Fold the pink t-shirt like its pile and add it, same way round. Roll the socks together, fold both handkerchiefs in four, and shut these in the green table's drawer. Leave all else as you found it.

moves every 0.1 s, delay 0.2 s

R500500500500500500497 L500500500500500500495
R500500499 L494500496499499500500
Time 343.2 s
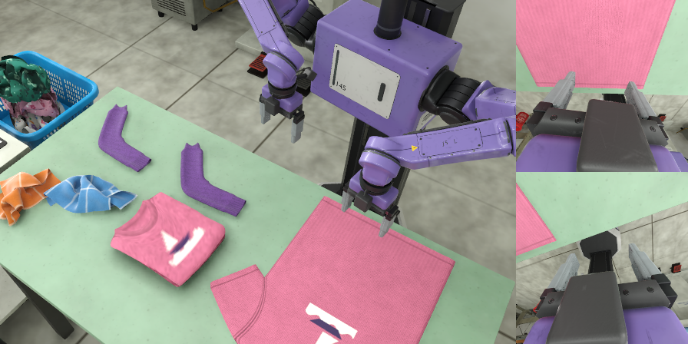C550 R510718476500600500427500569094e480634549 L557728411500600500427500568094e637649410

R501501498500500500497 L485500489499498501492
R502502496 L474501481498496502500
R503504494500500500497 L465502475497494503496e469497495
R504505492 L459502472496493503500e463499495
R506506492500500500495 L455502470496493504495e459501495
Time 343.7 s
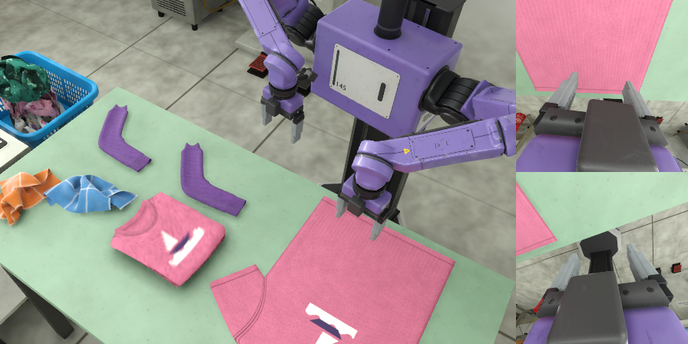C550 R510718474500600500427500569085e481634547 L549728405499600498424501565080e629647409

R508507490 L452503469496493504500e457502497
R511508487500498500495 L450503470496494504495e455504498
R515510482500497500500 L451503472496495504500e456507499
R519512478500495500495 L453503475496496504497e459510500
R524513475499494500500 L456504479496498504500e461511501
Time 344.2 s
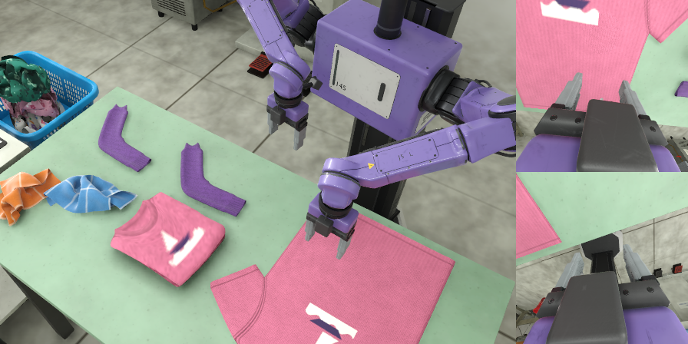C550 R514722469500600500426499567075e482634539 L528729392495600492418500558070e609648408

R527514473499493500495 L457505483495499503496e462513503
R529515472499493499500 L457507487495500503500
R529516472500493499495 L455509489496500503497
R528515473500494499500 L454511490496500503500
R526515476499495500500e515511468 L453512491496500503497
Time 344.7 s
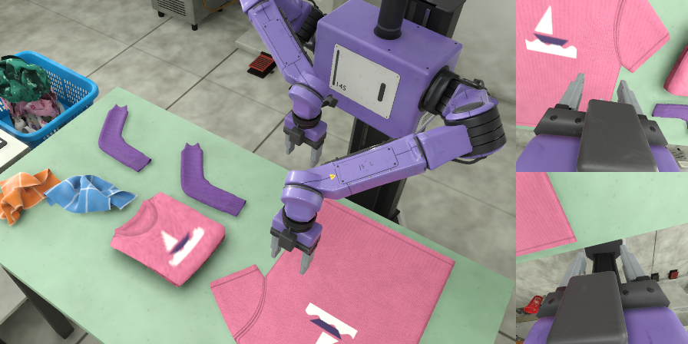C550 R526728457500600500420500560060e488637522 L508732385491599486417500556060e592654410

R523514479499497500500e513511472 L454512493496500503500
R521514482499499500495 L455512495496500503496
R519514483 L458512496497500503500
R519514484 L462512497497500503497
R517514485 L467511498497500502500
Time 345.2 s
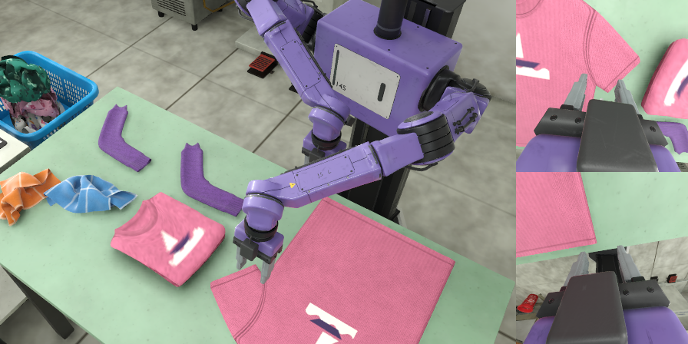C550 R536735447500600500417500556055e495641509 L487738382488598481417500556053e573666416

R516513487499500500495 L472510499497500502500
R513511489 L480507500
R511509491
R508507494e502508492 L496500500
R504503497500500499500e499506496
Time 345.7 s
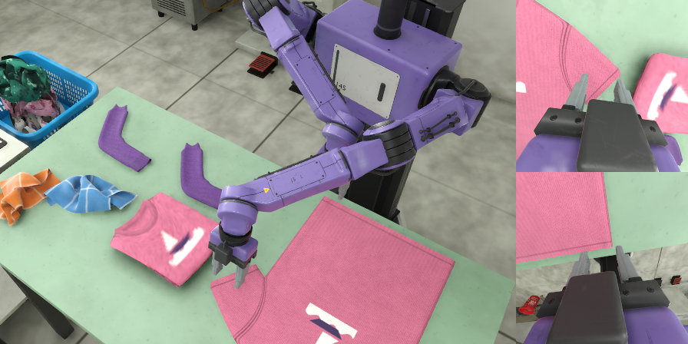C550 R543741441499600500417500556050e502644502 L476742382486597479417500556050e562677423

R501501499
hold
hold
R500501501500500500497 L500501500
R500508501499500501500 L498507499498500501500
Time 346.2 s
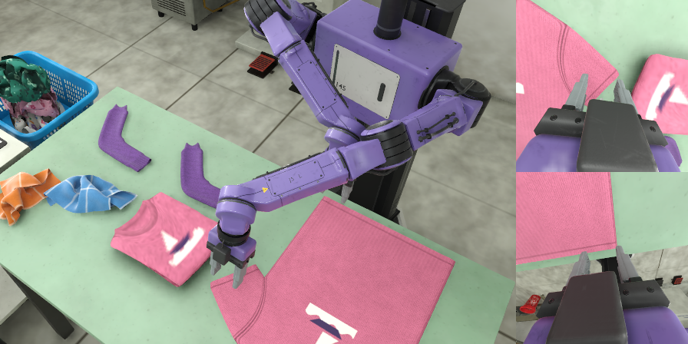C550 R544741441500600500417500556050e501646501 L476741382485597479417500556050e562678424

R500516503 L496515499497500502497
R500523504498500501500 L494522498496500503500
R499525504498500501497 L494524498496500503500
R499522502498500501500e502507493 L495521498497500502500
R500518502 L497517499498500501500
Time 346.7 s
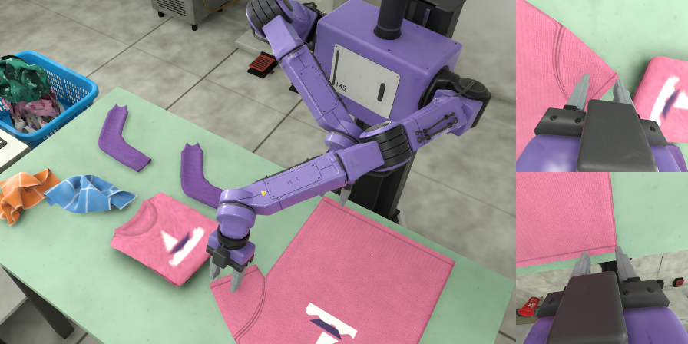C550 R544749442499600498417500556044e503647499 L474748381483595475417500556047e561680424

R500513501 L498512499
R500510501 L499510500
R500507500 L500507500
R500505500 L500505500500500500497
hold
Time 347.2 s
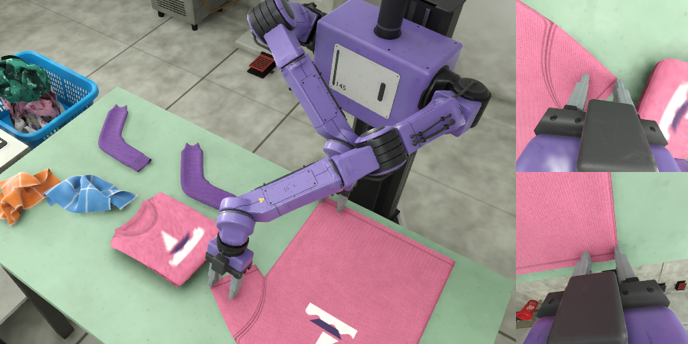C550 R544754442498600497417500556044e503649497 L473753381482595473417500556047e560683425

hold
L500505500
hold
hold
L500505500500500500503
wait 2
L500505500500500499497
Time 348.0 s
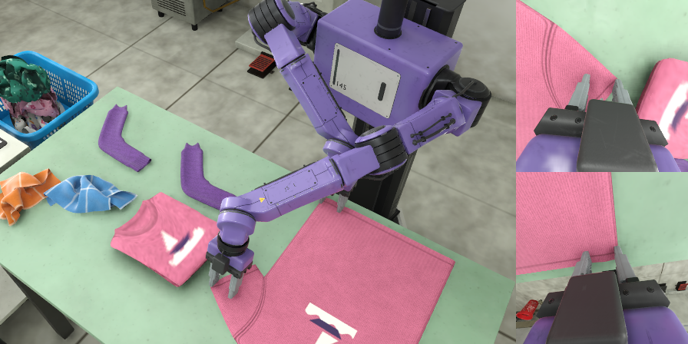C550 R544755442499600497417501556044e503650497 L473753381481594473417500556047e560683425

hold
hold
hold
R500503500500500501494 L500505499501500499497
R500503500500500501490 L500504499501500499490
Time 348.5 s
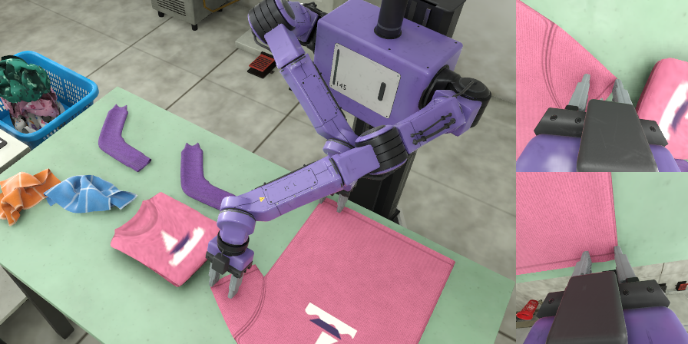C550 R544755442499600497417501556044e503650497 L473753381481594472417500556044e560683425

hold
R499503500501499500497
hold
hold
hold
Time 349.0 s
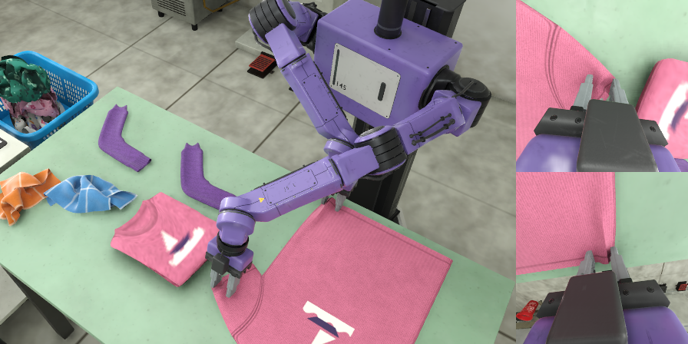C550 R544755442498600497417500556032e503650497 L473753381482595473417500556034e560684425

R499503500500500501496 L501503500500500500495
hold
hold
L500504499
hold
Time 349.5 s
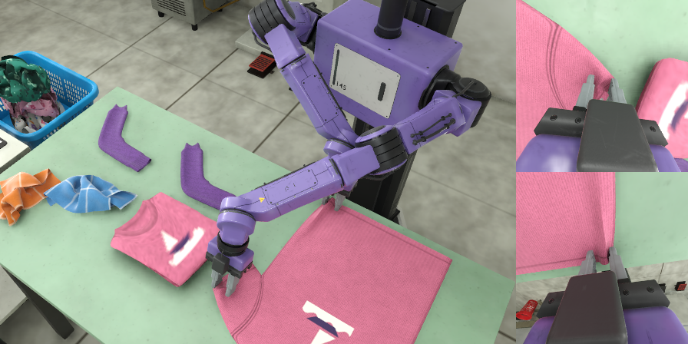C550 R544755442498600497417500556028e503649497 L473753381481594473417499555029e560683425

R499503500500500500494 L500503499500501499493
hold
hold
hold
R499503499501500501494 L501504499500500500495
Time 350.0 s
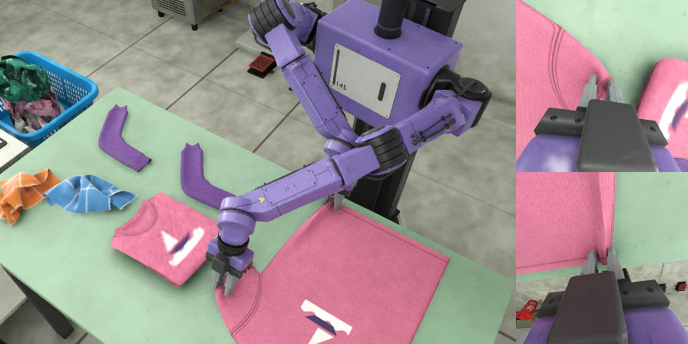C550 R544755442499600497417501556022e503649497 L473753381481594473417500556022e560683425

hold
hold
R499503500500500500500
hold
R499503500500500500495 L500504500500500499494
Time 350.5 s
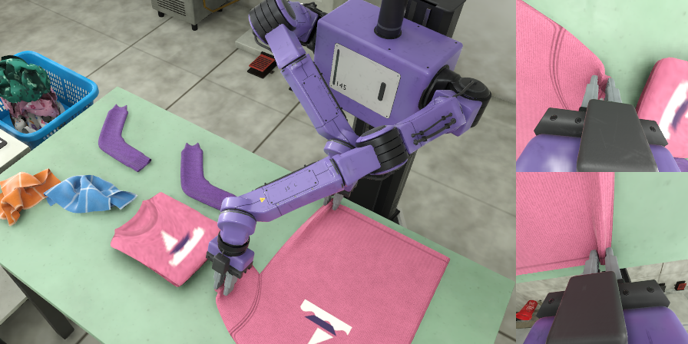C550 R544755442498600497417500556016e503650497 L473753381481594473417499556017e560683424

hold
hold
hold
R499503500500500501496 L500504499500500500496
hold
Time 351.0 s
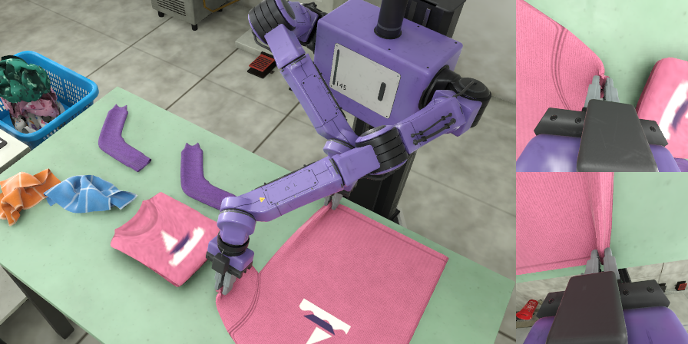C550 R544755442499600497417501556012e503649497 L473753381481594473417500556012e560683425

hold
hold
L500504499501500499495
hold
hold
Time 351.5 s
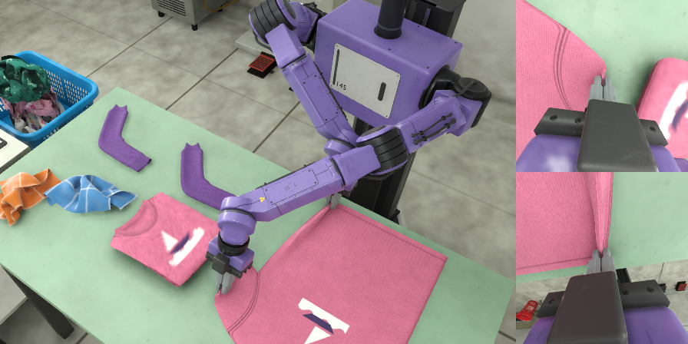C550 R544754442498600497417500556007e504649497 L473753381481594473417500556003e560683425

hold
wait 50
R500498500 L501498499499499500500
R500492500 L502492498
R500485499500499500495 L504484496499499501500e507486491
R500479500500498500500 L506478496499499501500
